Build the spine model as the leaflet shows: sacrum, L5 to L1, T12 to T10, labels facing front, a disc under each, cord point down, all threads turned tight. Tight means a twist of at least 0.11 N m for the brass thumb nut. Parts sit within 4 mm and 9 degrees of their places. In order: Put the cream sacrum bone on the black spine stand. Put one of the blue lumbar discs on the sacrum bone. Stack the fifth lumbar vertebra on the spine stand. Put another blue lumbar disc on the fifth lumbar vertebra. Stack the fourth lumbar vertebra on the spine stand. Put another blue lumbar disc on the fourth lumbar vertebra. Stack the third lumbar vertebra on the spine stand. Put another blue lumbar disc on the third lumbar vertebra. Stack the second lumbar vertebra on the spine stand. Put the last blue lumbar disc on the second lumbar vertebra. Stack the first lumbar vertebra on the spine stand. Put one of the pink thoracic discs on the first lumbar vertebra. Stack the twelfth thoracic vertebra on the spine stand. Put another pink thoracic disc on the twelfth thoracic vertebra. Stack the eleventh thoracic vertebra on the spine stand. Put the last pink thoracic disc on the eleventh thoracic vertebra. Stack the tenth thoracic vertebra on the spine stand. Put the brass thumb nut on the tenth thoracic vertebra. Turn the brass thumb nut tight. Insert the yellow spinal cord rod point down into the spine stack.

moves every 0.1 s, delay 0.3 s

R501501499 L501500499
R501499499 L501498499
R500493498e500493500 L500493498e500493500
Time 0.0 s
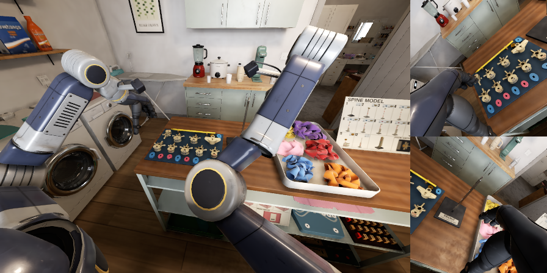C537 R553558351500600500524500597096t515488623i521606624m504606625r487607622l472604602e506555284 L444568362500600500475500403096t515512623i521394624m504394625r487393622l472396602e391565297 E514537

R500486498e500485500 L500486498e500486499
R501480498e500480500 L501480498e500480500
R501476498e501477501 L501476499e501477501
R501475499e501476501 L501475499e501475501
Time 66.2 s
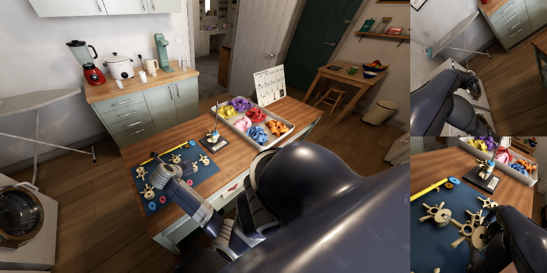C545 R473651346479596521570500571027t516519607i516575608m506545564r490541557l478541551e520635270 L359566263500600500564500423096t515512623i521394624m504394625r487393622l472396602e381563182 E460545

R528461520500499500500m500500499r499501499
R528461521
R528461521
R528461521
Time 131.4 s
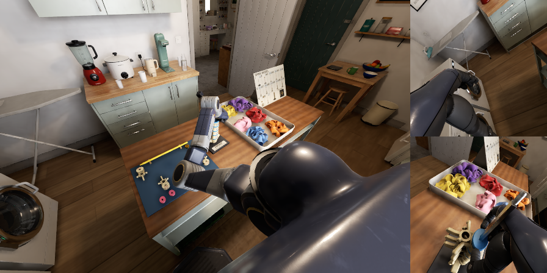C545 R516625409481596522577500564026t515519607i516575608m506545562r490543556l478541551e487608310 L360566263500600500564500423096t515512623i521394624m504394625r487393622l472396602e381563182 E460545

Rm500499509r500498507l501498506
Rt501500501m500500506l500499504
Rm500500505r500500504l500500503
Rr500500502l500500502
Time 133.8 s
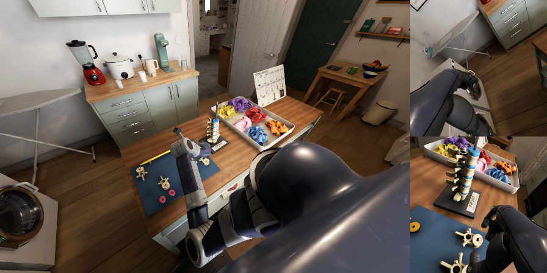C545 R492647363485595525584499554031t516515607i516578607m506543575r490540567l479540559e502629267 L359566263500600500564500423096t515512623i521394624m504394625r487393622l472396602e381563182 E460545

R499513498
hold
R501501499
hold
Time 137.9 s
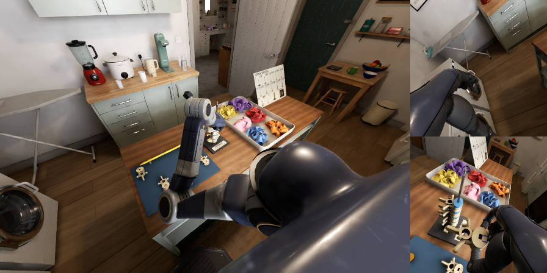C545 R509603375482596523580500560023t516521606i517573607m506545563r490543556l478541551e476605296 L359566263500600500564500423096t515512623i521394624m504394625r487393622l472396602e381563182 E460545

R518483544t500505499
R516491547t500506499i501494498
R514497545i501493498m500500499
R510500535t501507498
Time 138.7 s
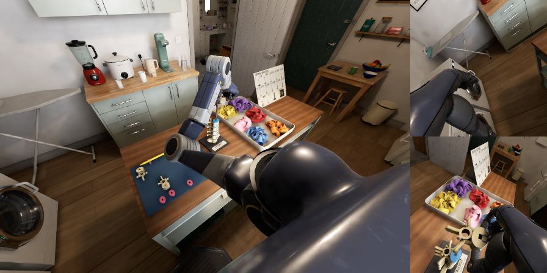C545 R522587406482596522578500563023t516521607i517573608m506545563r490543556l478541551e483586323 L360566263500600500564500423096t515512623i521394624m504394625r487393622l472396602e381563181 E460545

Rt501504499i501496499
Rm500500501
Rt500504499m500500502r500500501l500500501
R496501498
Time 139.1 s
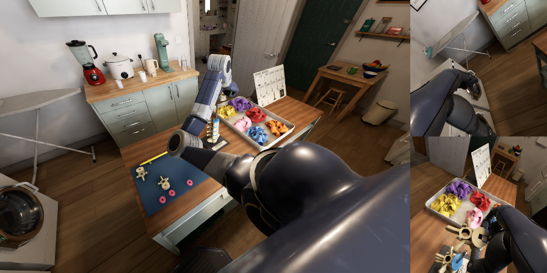C545 R523587409482596523578500563023t516521607i517573608m506545563r490543556l478541551e484585325 L360566263500600500564500423096t515512623i521394624m504394625r487393622l472396602e381563182 E460545

R489502496500502501500
R486503496501503501500
R488506496501502500500
R493508497500501500500e495503493
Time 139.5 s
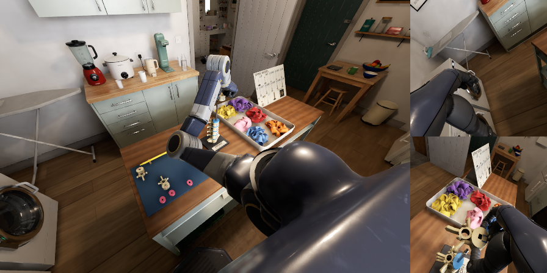C545 R521588409481596523578500562023t516521607i517573608m506545564r490543557l478541552e484586324 L360566263500600500564500423096t515512623i521394624m504394625r487393622l472396602e381563181 E460545

R498507499
R500506499
Rt500505499i500495499
Rt500506499i500494499m500500499
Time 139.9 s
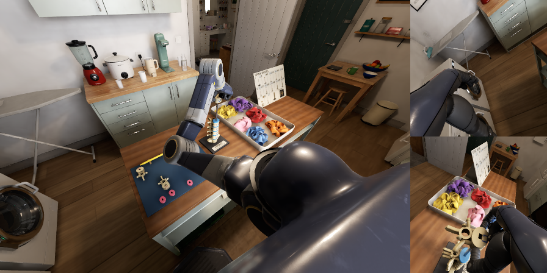C545 R517590408482595524580500560023t516521606i517573608m506545565r490543557l478541552e482587321 L360566263500600500564500423096t515512623i521394624m504394625r487393622l472396602e381563182 E460545

Rr500500499l501500499
Rt501507499i501493498
R500502500t501509499i501491498m500500499
R500499500
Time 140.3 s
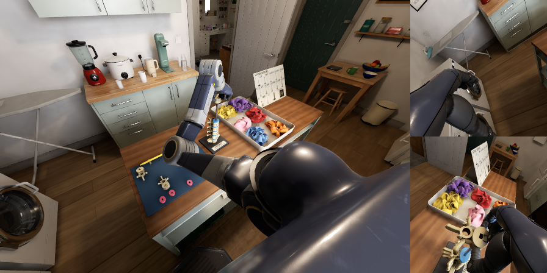C545 R517590408482595524580500560023t516521606i517573607m506545564r490543557l478541552e481588321 L359566263500600500564500423096t515512623i521394624m504394625r487393622l472396602e381563182 E460545

R501499501
R501500500t501506498i501494498
R501502499t500504499i500496499
R501504499m500500501l500500501
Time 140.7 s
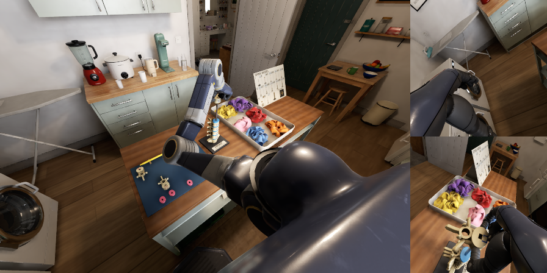C545 R517590408482595524580500560023t516521607i517573608m506545563r490543556l479541551e481587321 L359566263500600500564500423096t515512623i521394624m504394625r487393622l472396602e381563181 E460545

R501504500r500500501
Rm500500502
hold
hold
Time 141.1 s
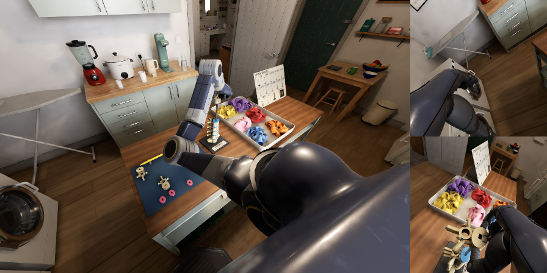C545 R517591408482595524580500560023t516521607i516573608m506545563r490543556l478541551e481588321 L360566263500600500564500423096t515512623i521394624m504394625r487393622l472396602e381563182 E460545

R501505499
R501509499
R501512499
R502513499
R502519499
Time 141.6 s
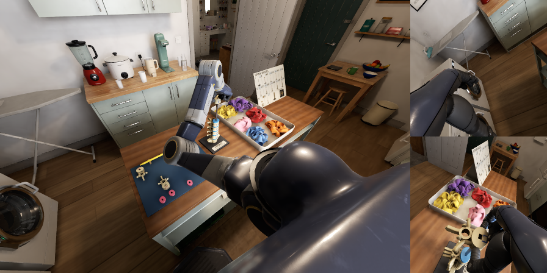C545 R517592408482595524580500560023t516521607i516573608m506545565r490543557l478541552e482588320 L360566263500600500564500423096t515512623i521394624m504394625r487393622l472396602e381563182 E460545

R501526499
R501537499
R501545499
R501542499e504520486
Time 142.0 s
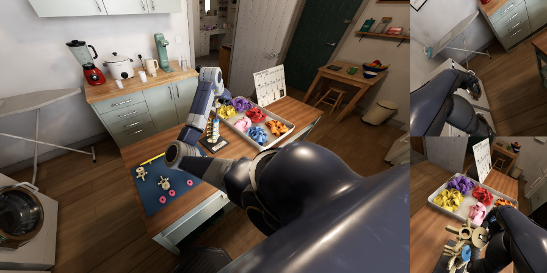C545 R517598408482595524580500560023t516521607i516573608m506545565r490543557l478541552e482592319 L360566263500600500564500423096t515512623i521394624m504394625r487393622l472396602e381563182 E460545

R501532499
R501520499
R501512499t500503499i500497499
Rt500501500i500499500
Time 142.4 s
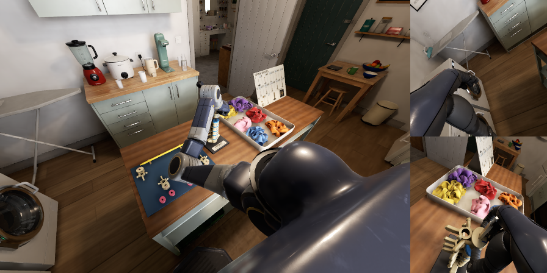C545 R517617408482595524580500560023t516521607i516573608m506545565r490543557l478541552e484603312 L360566263500600500564500423096t515512623i521394624m504394625r487393622l472396602e381563181 E460545

Rt500499500i500501500
R501502500t500498500i500502500
R501502500t498497500i499503500
Rt498496501i499504500
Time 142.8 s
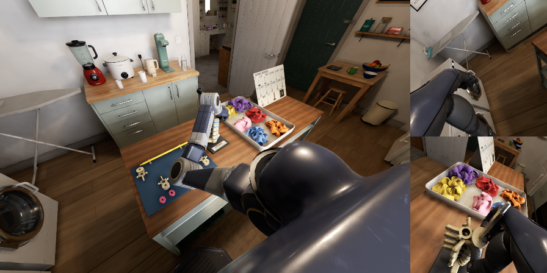C545 R517621408482595524580500560024t516520607i516573608m506545565r490543557l478541552e485605311 L360566263500600500564500423096t515512623i521394624m504394625r487393622l472396602e381563182 E460545

Rt499495502i499504502m500499504r500498503l500500502
Rt501497501m500500506r500498504l501498505
Ri500501501m500499507r500499503l500499504
Rm500500502r500500502l500500503
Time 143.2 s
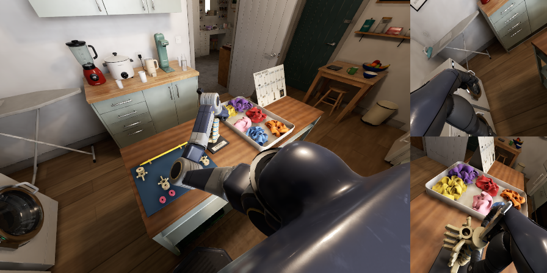C545 R517621408482595524580500560030t514516608i516578608m506544566r490542558l478541552e485605311 L360566263500600500564500423096t515512623i521394624m504394625r487393622l472396602e381563181 E460545

Rm500500503r500500502l500500502
Rm500500504
Rr500500502
Rm499501505r500500502l500500501
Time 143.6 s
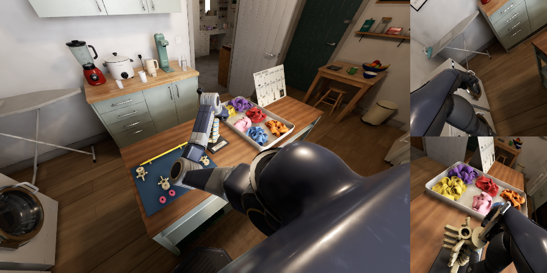C545 R517621408482595524580500560032t516514608i516579609m506544571r490541562l478540557e485605311 L360566263500600500564500423096t515512623i521394624m504394625r487393622l472396602e381563182 E460545

Rm499501504r500500502
Rr500500502
Rl500499501
hold
Rl501499501
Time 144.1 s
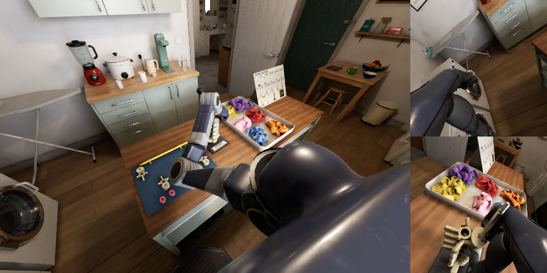C545 R517620408482595524580500560032t516514608i516579609m506543574r490541566l478539559e485605311 L359566263500600500564500423096t515512623i521394624m504394625r487393622l472396602e381563182 E460545

hold
Rm501500503
hold
hold
Rm500501502
hold
Rm499501501
hold
hold
Rm500500501
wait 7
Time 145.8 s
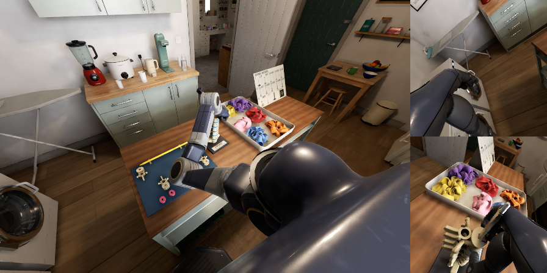C545 R517620408482595524580500560032t516514608i516579609m506544574r490541566l479539560e485605311 L359566263500600500564500423096t515512623i521394624m504394625r487393622l472396602e381563182 E460545

R502494497
R505485492t500504498i500496498m500500501
R509477480500499500500t500503500i500498500m500500499
R509476468500497500500t500510499i501491498m500500497r500500498l500501498
R492484463500491500500t500502499i500499499m500500499r500499500l500501500
R473493463500486500500t501507498i502492497m500500498r500500499l500500499
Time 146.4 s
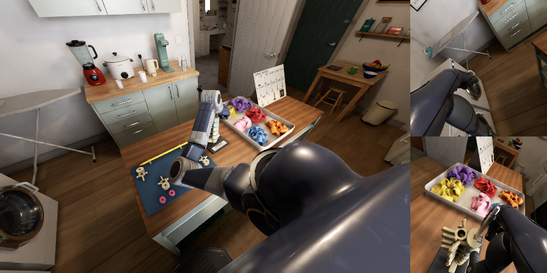C545 R518616406482595524580500560029t516516607i516577608m506544575r490541566l479539560e484604311 L360566263500600500564500423096t515512623i521394624m504394625r487393622l472396602e381563181 E460545

R463499464500484500500t501498500i500502500m500500501r500500501l500499501e490511467
R463503463499483500500t500498500
R466507460499483500500l500500501
R471511458499483500500
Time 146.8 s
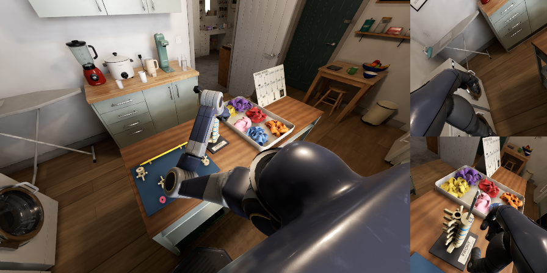C545 R512610390478595522570500571020t516522606i517571606m506544573r490540565l479539559e481607303 L359566263500600500564500423096t515512623i521394624m504394625r487393622l472396602e381563182 E460545

R476516457499483500500
R479519456500483500500
R482522455500483501500
R484524454499484501500e541527460
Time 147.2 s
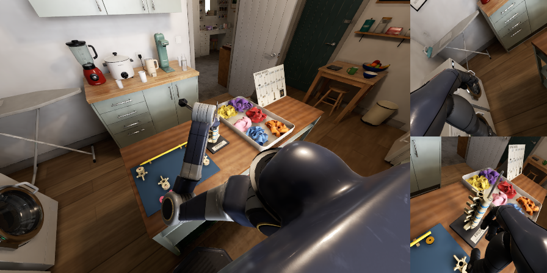C545 R496614370474596514547500588024t516520606i517574607m506544574r490540566l479539560e483617283 L360565263500600500564500423096t515512623i521394624m504394625r487393622l472396602e381563182 E460545

R486525454499484500500e553526463
R488524457499484500500
R491518468499488500500
R495512479499492500500
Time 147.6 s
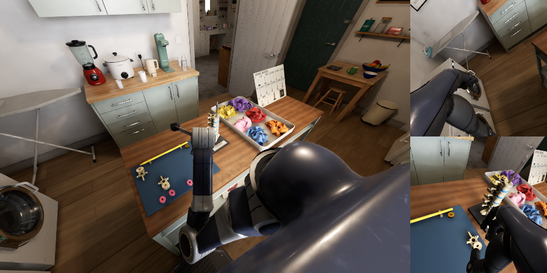C545 R488624350471595508524500597025t516520606i517574607m506544574r490540566l479539560e502629265 L359566263500600500564500423096t515512623i521394624m504394625r487393622l472396602e381563182 E460545

R496510484499494500500
R496509485499494500500
R496508485500494501500e570499542
R495509483500494501500e569492545
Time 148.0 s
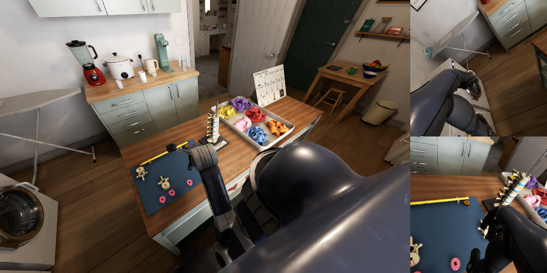C545 R484629340471596504511500599025t516520606i517574607m506544574r490540566l479539560e521635263 L359566263500600500564500423096t515512623i521394624m504394625r487393622l472396602e381563182 E460545

R493517472499490500500
R488522461499486500500
R488525459499484500500
R489526463500482500500e535478521
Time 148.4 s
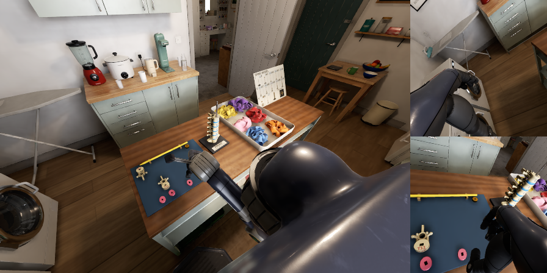C545 R481634331470595500498499600025t516520606i517574607m506544574r490540566l479539560e556632281 L359565263500600500564500423096t515512623i521394624m504394625r487393622l472396602e381563182 E460545

R492526476500482500500e530478519
R496525491499482500500e526478515
R502524512499482500500e526476513
R507522530500482500500e526473517
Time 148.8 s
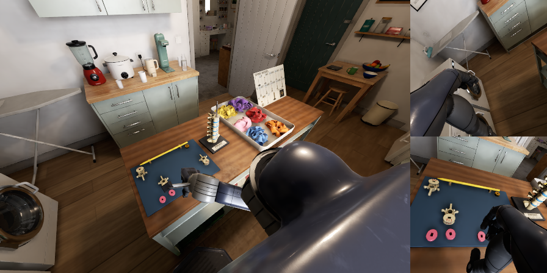C545 R476643316472596494477500597025t516520606i517574607m506544574r490540566l479539560e569625289 L359565263500600500564500423096t515512623i521394624m504394625r487393622l472396602e381563182 E460545

R510521541500483501500e523470523
R510521542500485501500e517470526
R507520531501491501500e509480518
R504518516501496501500
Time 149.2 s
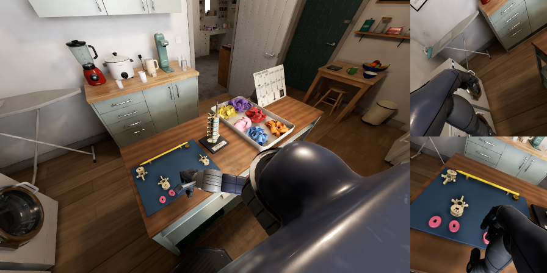C545 R478655325476596484449501586025t516520606i517574607m506544574r490540566l479539560e583611299 L359566263500600500564500423096t515512623i521394624m504394625r487393622l472396602e381563182 E460545

R502512505501499501500
hold
hold
hold
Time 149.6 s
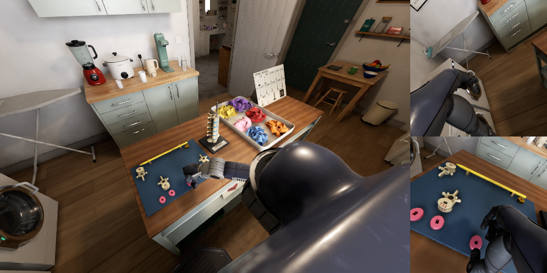C545 R481662333477596482442501581025t516520606i517574607m506544574r490540566l479539560e585606303 L359566263500600500564500423096t515512623i521394624m504394625r487393622l472396602e381563182 E460545

R499507501
R499514502
R500517501500499500500
R500517500
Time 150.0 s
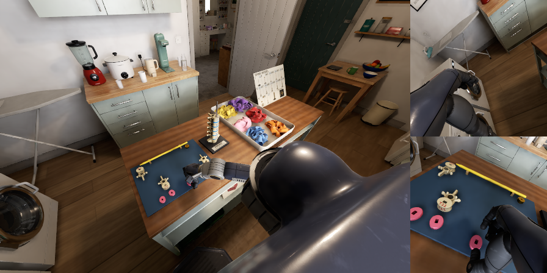C545 R480662333476596483442500581025t516520606i517574607m506544574r490540566l479539560e585606303 L359566263500600500564500423096t515512623i521394624m504394625r487393622l472396602e381563182 E460545

R500514500
R501509500
R501505499
hold
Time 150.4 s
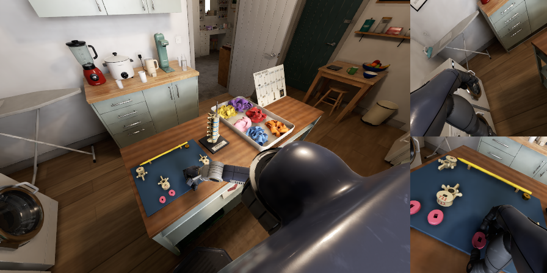C545 R480670334476596482441500581025t516520606i517574607m506544574r490540566l479539560e583609302 L359566263500600500564500423096t515512623i521394624m504394625r487393622l472396602e381563182 E460545

hold
Rt501503500i500496500
Rt501511500i501489500
Rt500502500i500498500m500500499
Rt500504499i500497498m500500497r500500497l500500497
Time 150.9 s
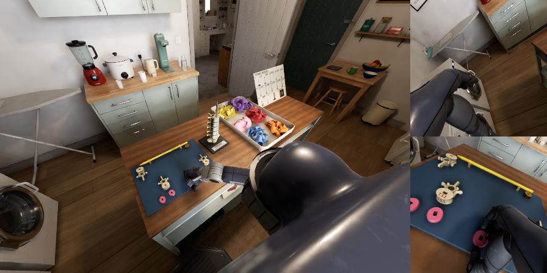C545 R480670334476596483441500581024t516520606i517574607m506544574r490540566l479539560e583609301 L359566263500600500564500423096t515512623i521394624m504394625r487393622l472396602e381563182 E460545

Rt500505498i501495497l501500497
Rm500500497
Rt501507499i501493499m500500497r500500497l501501497
Rm500500497e498507491
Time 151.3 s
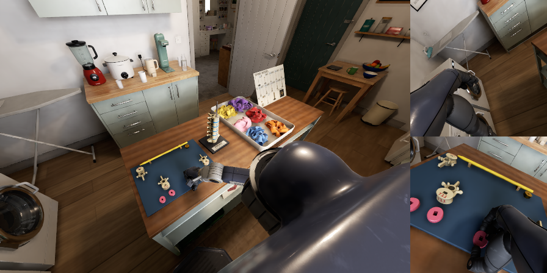C545 R480671334477596482441500581017t517524605i517569606m506544572r490540564l479539558e583609301 L359566263500600500564500423096t515512623i521394624m504394625r487393622l472396602e381563182 E460545

Ri501493498m500500497r500500497e496515479
Rt500508498i501492497m500500497r500500497l500500498e493519472
Rm500500497l500500498e490520471
Rm500500497r499501497l500500498e488519472
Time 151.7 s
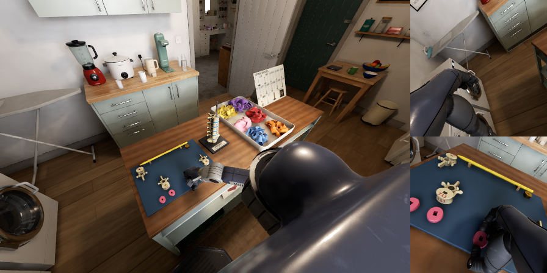C545 R480670334476596482441500581017t517525606i517569607m506544569r491540561l479540555e583610300 L359566263500600500564500423096t515512623i521394624m504394625r487393622l472396602e381563182 E460545

Re487518472
Rm500501498l500501498e485517472
Re483516473
Rm500501498r500501499e482514474
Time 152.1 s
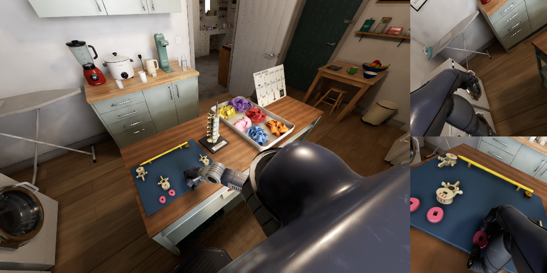C545 R480671334476596482441500581017t517525606i517569607m506544565r490541557l479540552e577621285 L359566263500600500564500423096t515512623i521394624m504394625r487393622l472396602e381563182 E460545

Re481512476
Re481511478
Re481510480
Re481508481
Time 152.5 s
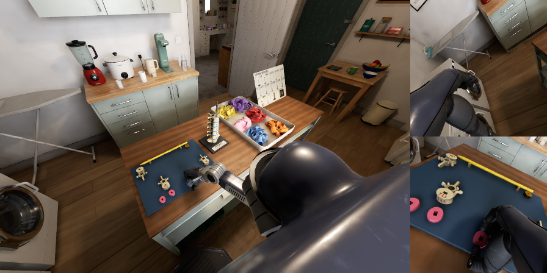C545 R480671334476596483441500581017t517525606i517569607m506545563r490542556l478541551e569627274 L359566263500600500564500423096t515512623i521394624m504394625r487393622l472396602e381563182 E460545

R501499500e484506486
R501494500e490504493
R501485501500501500500
R503475504500503500500
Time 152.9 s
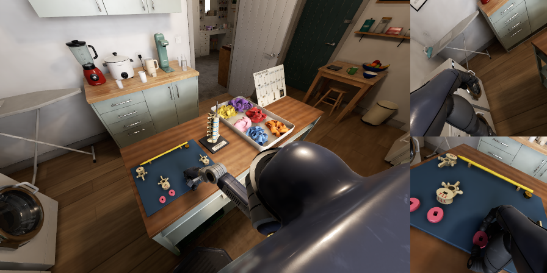C545 R480670334477596483441500581017t517525606i517569607m506545562r490542556l478541551e562630266 L359566263500600500564500423096t515512623i521394624m504394625r487393622l472396602e381563182 E460545

R507468510500506500500
R513466519500512500500
R517466527500516500500
R518468530500518500500
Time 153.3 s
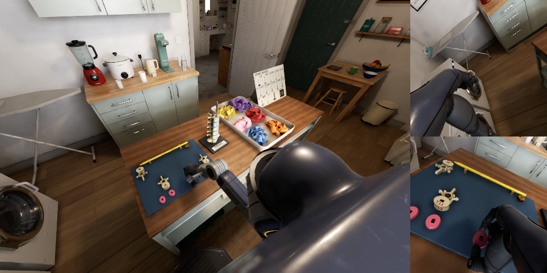C545 R481660336476596484445500584017t517525606i517569607m506545562r490542556l478541551e557632265 L359565263500600500564500423096t515512623i521394624m504394625r487393622l472396602e381563182 E460545

R518470529500519500500
R518471528500519500500
R518471528500519500500
R518471528500519500500
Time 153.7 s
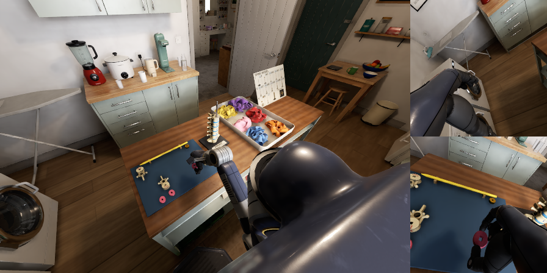C545 R489645349472596491469500595017t517525606i517569607m506545562r490542556l478541551e539636267 L359565263500600500564500423096t515512623i521394624m504394625r487393622l472396602e381563182 E460545

R517472528500519499500
R517472528500518499500
R517472527500518499500e454479532
R517472527500519499500e458475531
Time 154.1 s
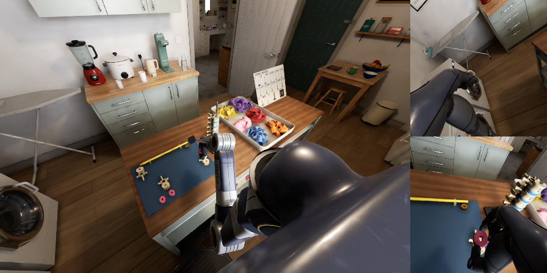C545 R496633362470595499498500600017t517525606i517569607m506545562r490542556l478541551e512633277 L359566263500600500564500423096t515512623i521394624m504394625r487393622l472396602e381563182 E460545

R517472527501519500500e465473531
R517471528501519500500e474474532
R517471528500519499500
R517471528500519499500
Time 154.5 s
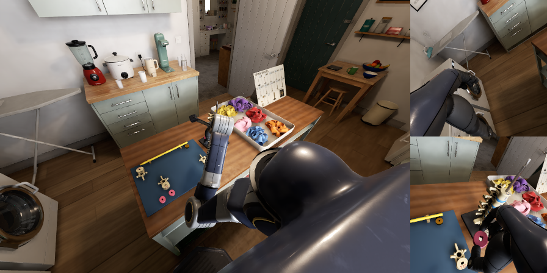C545 R504620374471595507525501597017t517525606i517569607m506545562r490542556l478541551e494623291 L359566263500600500564500423096t515512623i521394624m504394625r487393622l472396602e381563182 E460545

R517472528501519500500
R517471528501519500500
R517470529500518500500
R518470529500518500500
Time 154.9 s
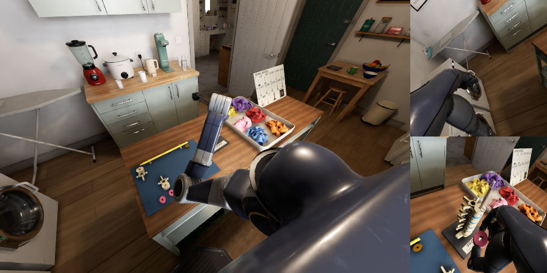C545 R510608385474596514549501587017t517525606i517569607m506545562r490542556l478541551e488614302 L359566263500600500564500423096t515512623i521394624m504394625r487393622l472396602e381563182 E460545

R517473527501517499500
R513479520501513499500
R508486512501508500500
R504494505
